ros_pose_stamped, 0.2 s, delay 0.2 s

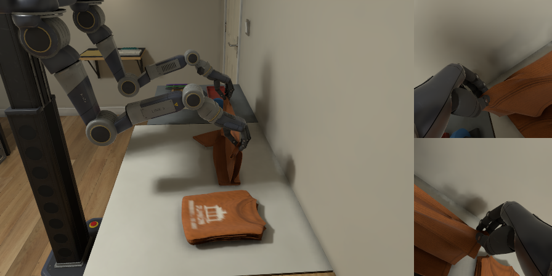R 627 -193 161, 18 0 -98, 98 0 18, 0, tips 18 46 122, 22 60 126, 3 56 124, -13 53 122, -28 55 110. L 633 228 177, 18 0 -98, -98 1 -18, 0, tips 17 -45 121, 20 -61 125, 4 -59 125, -13 -54 121, -28 -57 110. Base. Camera 462 -1072 661, 6 88 -47, 100 -7 0
right_pose: {position: {x: 0.6266, y: -0.1925, z: 0.1611}, orientation: {x: 0.706, y: 0.703, z: 0.064, w: 0.065}}
right_gripper: {position: 0.0000}
right_thumb: {thumb_x: 0.0180, thumb_y: 0.0457, thumb_z: 0.1218}
right_index: {index_x: 0.0224, index_y: 0.0605, index_z: 0.1256}
right_middle: {middle_x: 0.0035, middle_y: 0.0559, middle_z: 0.1241}
right_ring: {ring_x: -0.0125, ring_y: 0.0531, ring_z: 0.1218}
right_little: {little_x: -0.0280, little_y: 0.0553, little_z: 0.1095}
left_pose: {position: {x: 0.6333, y: 0.2276, z: 0.1768}, orientation: {x: -0.702, y: 0.706, z: -0.065, w: 0.065}}
left_gripper: {position: 0.0000}
left_thumb: {thumb_x: 0.0170, thumb_y: -0.0454, thumb_z: 0.1215}
left_index: {index_x: 0.0205, index_y: -0.0613, index_z: 0.1255}
left_middle: {middle_x: 0.0043, middle_y: -0.0585, middle_z: 0.1246}
left_ring: {ring_x: -0.0126, ring_y: -0.0544, ring_z: 0.1214}
left_little: {little_x: -0.0281, little_y: -0.0568, little_z: 0.1095}
base: {forward: 0.0000, left: 0.0000, turn_left: 0.000}

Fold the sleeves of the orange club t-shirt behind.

right_pose: {position: {x: 0.6102, y: -0.1928, z: 0.1493}, orientation: {x: 0.703, y: 0.700, z: 0.089, w: 0.093}}
right_thumb: {thumb_x: 0.0188, thumb_y: 0.0670, thumb_z: 0.1106}
right_index: {index_x: 0.0204, index_y: 0.0426, index_z: 0.1184}
right_middle: {middle_x: 0.0041, middle_y: 0.0499, middle_z: 0.1213}
right_ring: {ring_x: -0.0125, ring_y: 0.0530, ring_z: 0.1218}
right_little: {little_x: -0.0279, little_y: 0.0553, little_z: 0.1095}
left_pose: {position: {x: 0.6140, y: 0.2279, z: 0.1649}, orientation: {x: -0.700, y: 0.704, z: -0.088, w: 0.085}}
left_thumb: {thumb_x: 0.0192, thumb_y: -0.0658, thumb_z: 0.1112}
left_index: {index_x: 0.0202, index_y: -0.0434, index_z: 0.1186}
left_middle: {middle_x: 0.0043, middle_y: -0.0527, middle_z: 0.1223}
left_ring: {ring_x: -0.0126, ring_y: -0.0548, ring_z: 0.1214}
left_little: {little_x: -0.0280, little_y: -0.0568, little_z: 0.1096}
